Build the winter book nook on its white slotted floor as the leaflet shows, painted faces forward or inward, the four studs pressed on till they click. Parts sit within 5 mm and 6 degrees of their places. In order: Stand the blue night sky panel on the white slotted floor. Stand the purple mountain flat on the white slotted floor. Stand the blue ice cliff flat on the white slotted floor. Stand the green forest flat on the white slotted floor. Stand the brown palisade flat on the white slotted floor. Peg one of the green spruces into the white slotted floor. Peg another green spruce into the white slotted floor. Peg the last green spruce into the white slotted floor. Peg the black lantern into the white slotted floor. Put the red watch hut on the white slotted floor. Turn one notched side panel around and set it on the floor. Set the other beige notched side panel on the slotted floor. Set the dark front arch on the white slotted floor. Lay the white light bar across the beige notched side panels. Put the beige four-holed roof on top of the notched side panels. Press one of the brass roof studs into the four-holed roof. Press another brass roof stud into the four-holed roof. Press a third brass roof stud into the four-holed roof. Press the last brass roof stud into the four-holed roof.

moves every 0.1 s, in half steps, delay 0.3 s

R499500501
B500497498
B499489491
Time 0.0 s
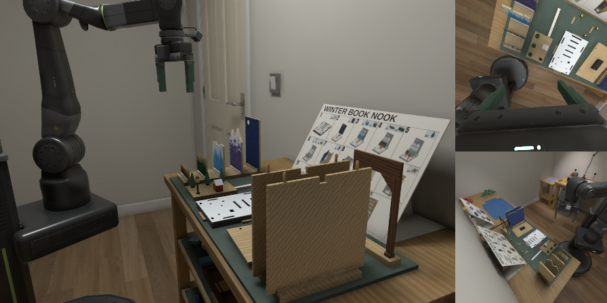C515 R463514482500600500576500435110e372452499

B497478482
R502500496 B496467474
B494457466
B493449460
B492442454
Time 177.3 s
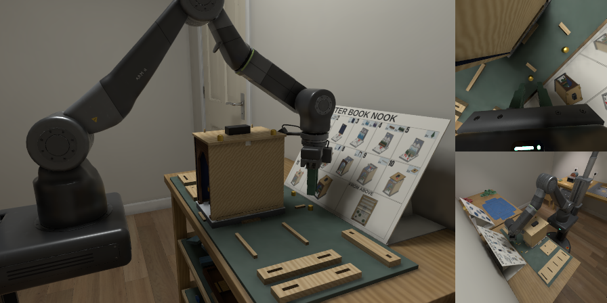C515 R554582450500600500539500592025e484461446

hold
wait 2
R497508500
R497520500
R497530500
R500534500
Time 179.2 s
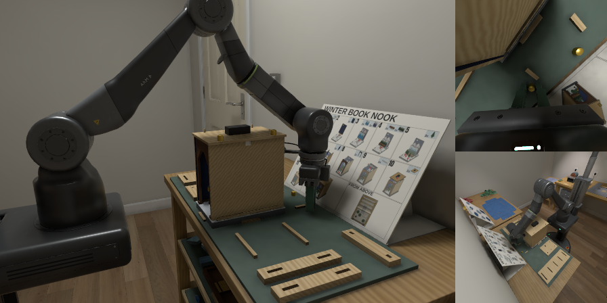C515 R554593450500600500539500592013e489467447

hold
R497484500
R497464500
R497436500
R497416500
R497400500
R494394503
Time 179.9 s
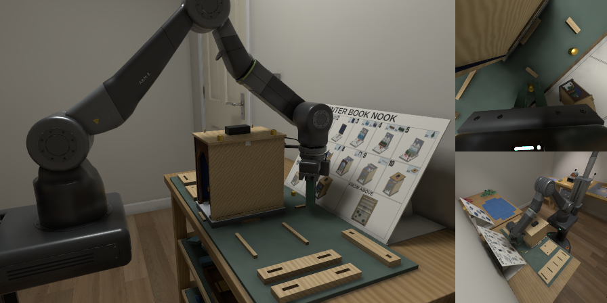C515 R553588450500600500539500592013e488465447

R487392507
R480394511
R471398516
R463404522
R448414530
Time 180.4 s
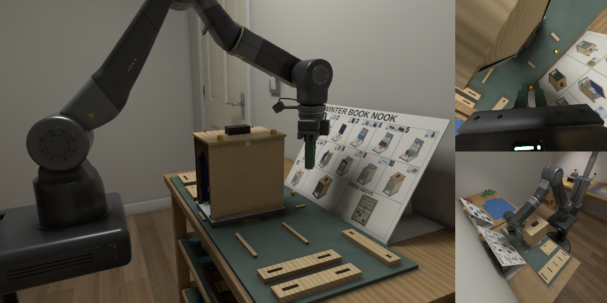C515 R552560451500600500539500592013e476452443

R437426538
R424442545
R417458549
R415472550
R421484547
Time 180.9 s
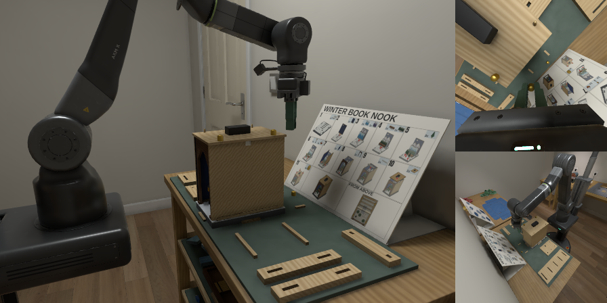C515 R539537459501600500539500592013e458440442

R435496539
R450506528
R468514516
R484514507
R494508503
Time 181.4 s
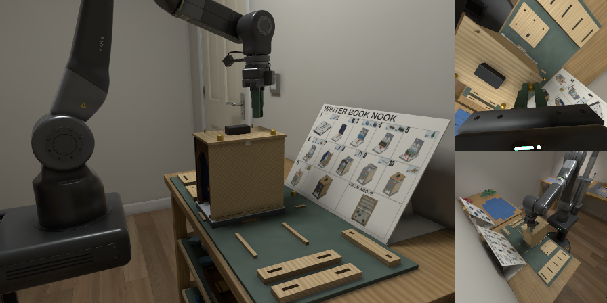C515 R519533471500600499539500592013e442433442

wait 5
R499500499
R500500497
hold
hold
hold
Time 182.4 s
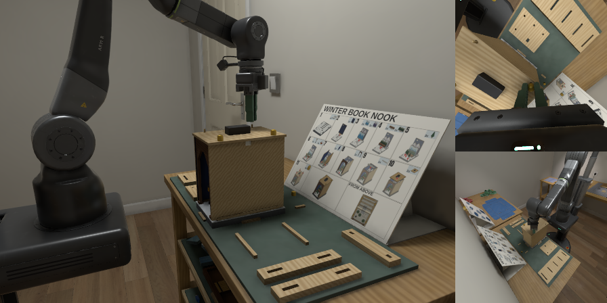C515 R516535473500600500539500592013e440433443

R499500499
R499504499
R496508498
R497510500
R499510499
R499510499
R499510499
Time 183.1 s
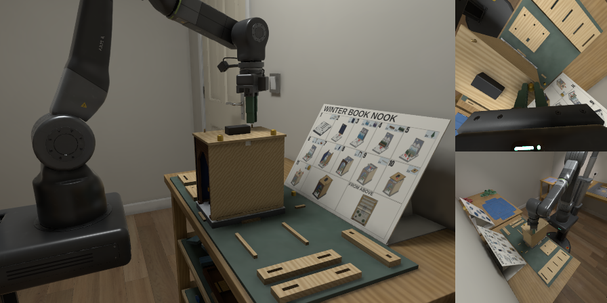C515 R516536473500600499539500592013e440433443

R497510500
R499512499
R499514499
R499516499
hold
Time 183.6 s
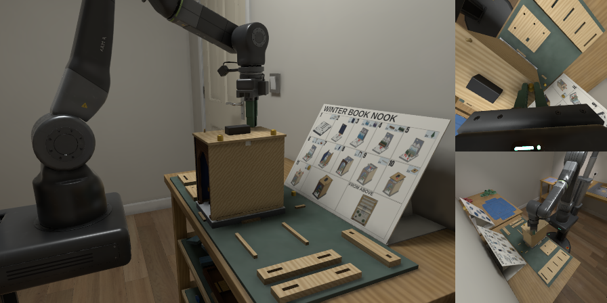C515 R516539473500600500539500592013e442434443

R500500500500500500500
R499498499
hold
hold
hold
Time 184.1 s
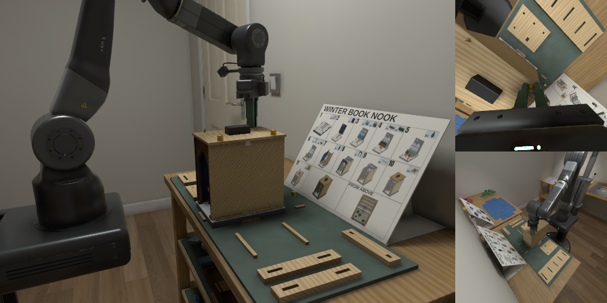C515 R516539473500600500539500592013e442434444

hold
R497498500500500500510
R496498498500500500508
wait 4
R500498500
R499484499
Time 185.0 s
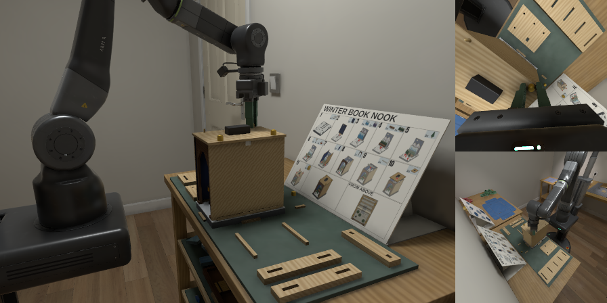C515 R516539473501600500539500592021e441434443

R500468500
R516466502
R535476505
R563500509
R586524512
R593544514
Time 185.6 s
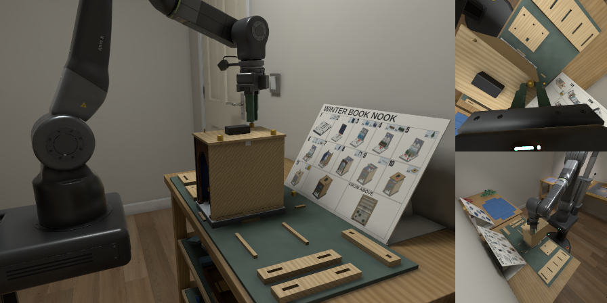C515 R517534473501600500539500592021e441433443

R587554514500500500504
R573566510
R559580507
R541594502
R524602499
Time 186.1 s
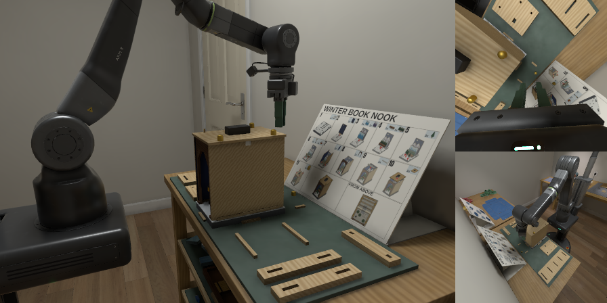C515 R539542476500600499539501592021e459443450

R509604497501500499500
R497600494
R492586494
R490566496
R490544496
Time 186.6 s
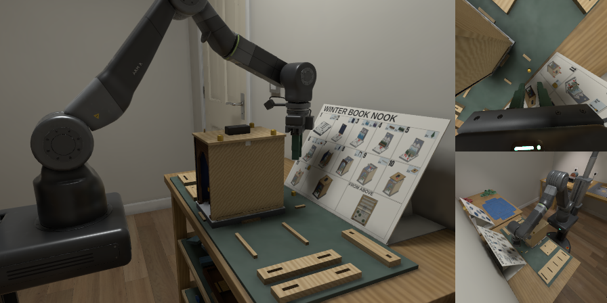C515 R549567477500600500539500592025e475457457

R493526496
R496512498
hold
hold
R499498499
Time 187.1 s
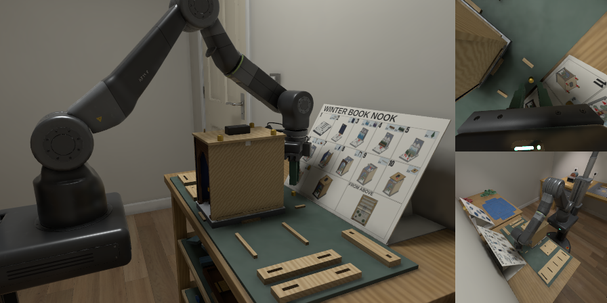C515 R547584476500600500539500592025e480463459

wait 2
R499508499
R499518499
R499530501
R499534501
R497528500
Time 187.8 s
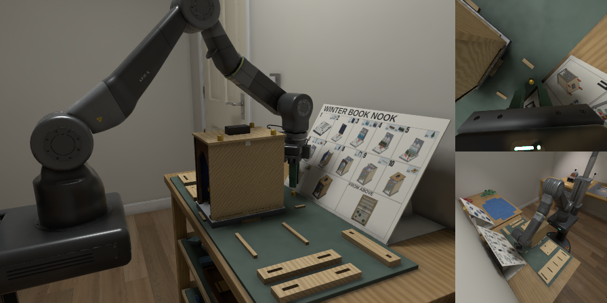C515 R547586476500600500539500592025e481463460

R499516499
R499506499
R499502499
R499500499500500500475
hold
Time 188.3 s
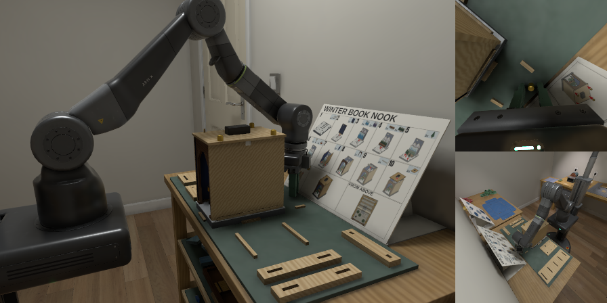C515 R547592476500600500539500592025e484467461

hold
hold
hold
hold
hold
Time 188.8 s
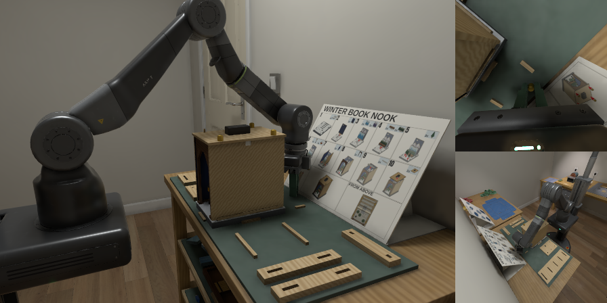C515 R547593476500600500539500592013e484468461

hold
R497482500
R497462500
R499436499
R499416499
R499402499
R497394500
R493392498
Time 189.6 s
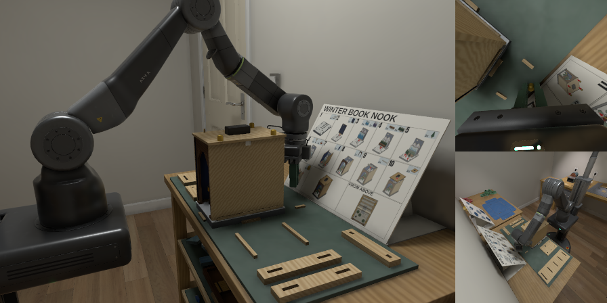C515 R547583476500600500539500592013e481464460

R485394495
R475398494
R463402491
R445412486
R430424481
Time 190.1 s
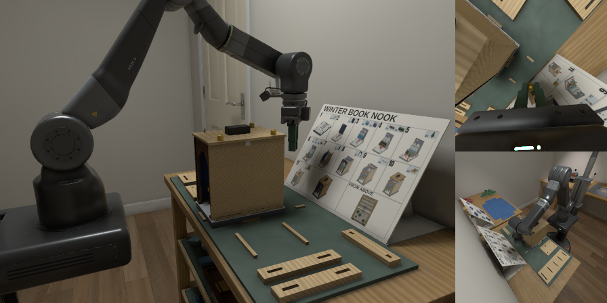C515 R545555476500600500539500592013e469451454

R416440478
R406458476
R400476473
R397488473
R396496472
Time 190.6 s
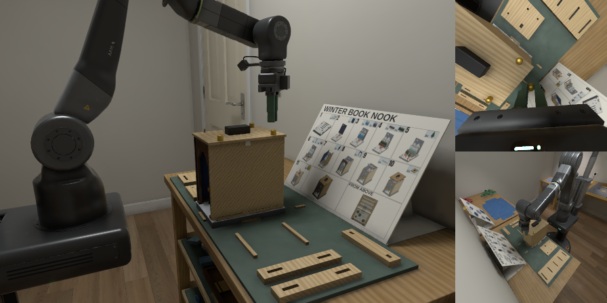C515 R528535471500600500539500592013e450437445

R395500473
R400502473
R409504476
R426506480
R441508484
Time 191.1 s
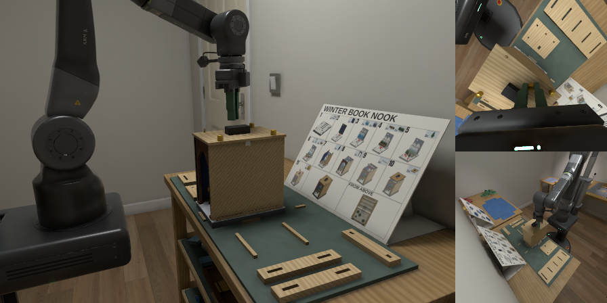C515 R500533464500600500539500592013e428429434

R462510489
R479510495
R492506500
hold
hold
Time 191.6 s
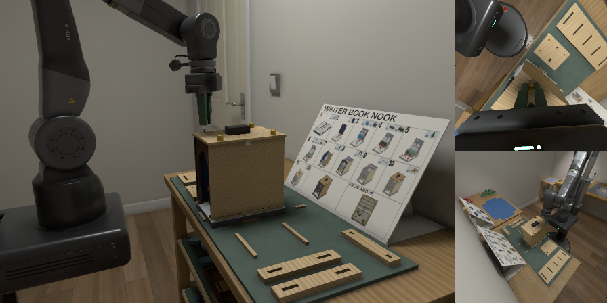C515 R484535459500600500539500592013e414426426

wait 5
R500500500
hold
hold
hold
R500504500
R500508500
R500510500
R499510499
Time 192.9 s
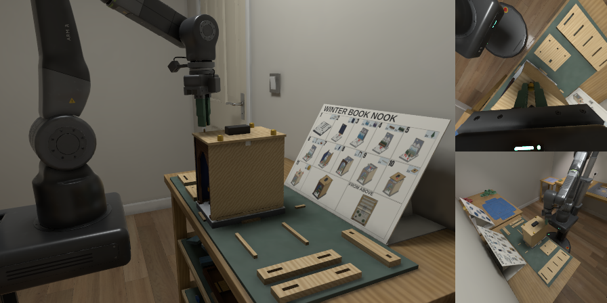C515 R484535459500600500539500592013e414426426

R499510499
R500510500
R500512500
R499512499
R499512499
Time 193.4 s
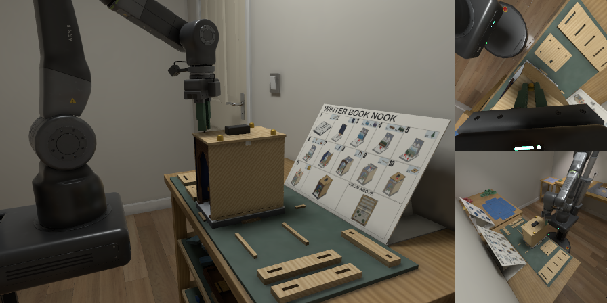C515 R484538459500600500539500592013e415427427

R500514500
hold
R500500500
hold
hold
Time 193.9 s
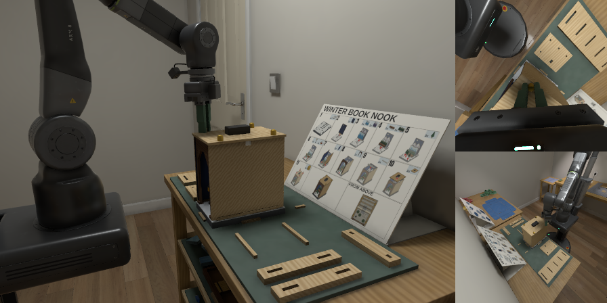C515 R484540459500600500539500592013e416427428

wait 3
R499498499500500500510
R499498499500500500508
hold
hold
R500494500
R500478500
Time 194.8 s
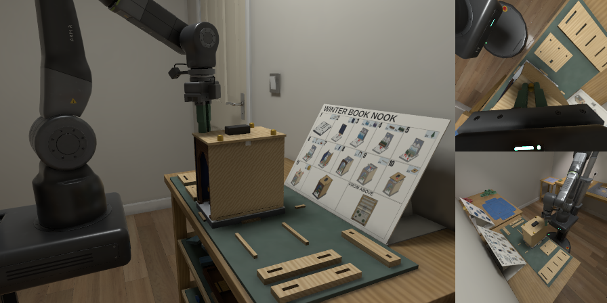C515 R484540459500600500539500592019e416427428

R493456501
R482434504
R470420506
R463418510
R461426512
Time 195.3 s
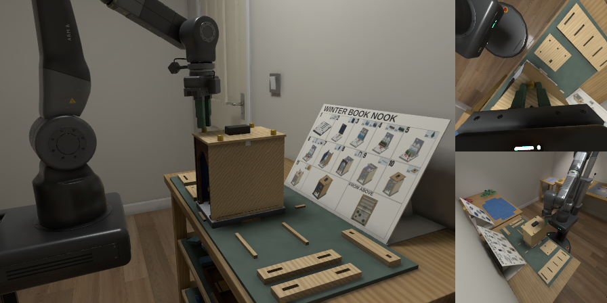C515 R483535460500600500539500592021e413426425

R466442510
R473460506500500500540
R483480505500500500540
R490494504501500501540
R496500501500500503540
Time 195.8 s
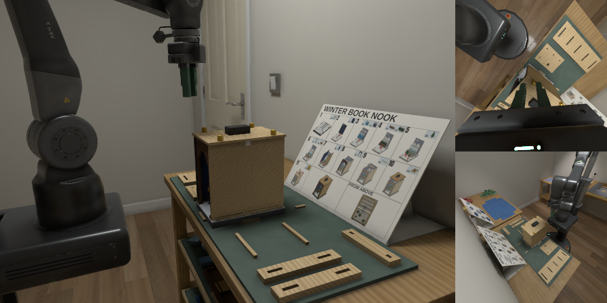C515 R474515462501600500539500592021e401427414

R497500500500500500540
R500500500500500500540
R500500500500500500540
R500500500500500500535
R500500500
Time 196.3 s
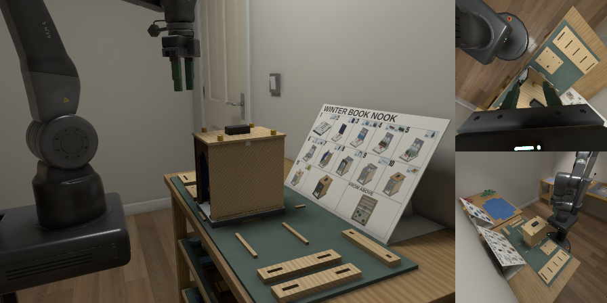C515 R472512463500600500539500592059e399427412

hold
hold
hold
hold
hold
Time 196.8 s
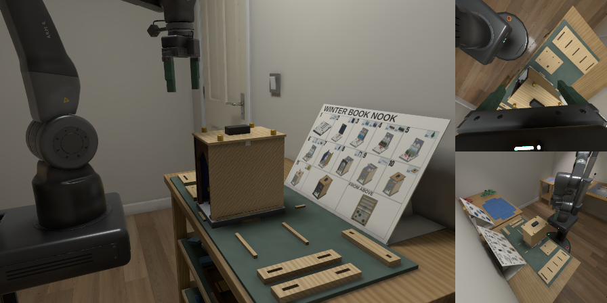C515 R472512463500600500539500592110e399427412

hold
hold
hold
hold
hold
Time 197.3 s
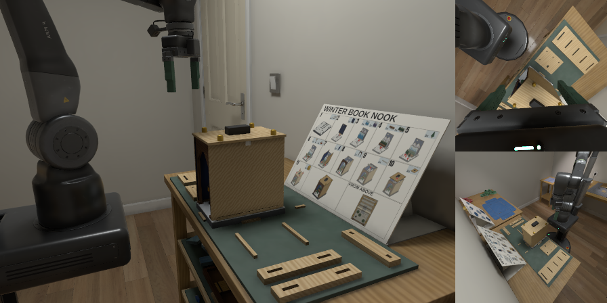C515 R472512463500600500539500592110e399427412

done
